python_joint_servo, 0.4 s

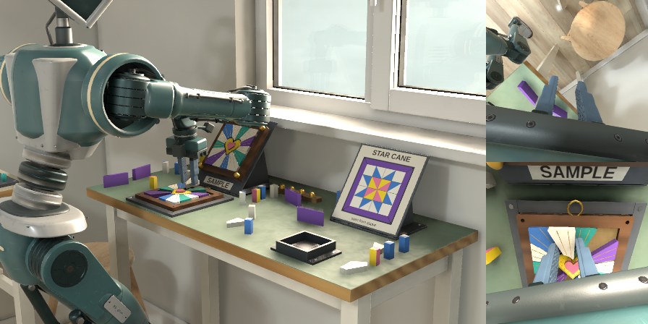R joints 80 16 -96 104 -106 83 -104, 386 7 49, 7 1 -100, 24 -97 0, 26. L joints 87 99 -84 130 -87 92 -21, 290 398 155, 0 -1 -100, 80 60 -1, 28. Torso joints 352. Base. Camera -763 -1481 572, 65 72 -25, 74 -68 -2
right.servo_j([1.392, 0.274, -1.673, 1.815, -1.846, 1.453, -1.815])
right.gripper.move(0.026)
left.servo_j([1.524, 1.721, -1.469, 2.267, -1.522, 1.606, -0.375])
left.gripper.move(0.028)
torso.move(0.352)
base.move(0.000, 0.000, 0.000)

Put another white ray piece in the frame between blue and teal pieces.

right.servo_j([1.389, 0.267, -1.677, 1.806, -1.843, 1.455, -1.817])
right.gripper.move(0.022)
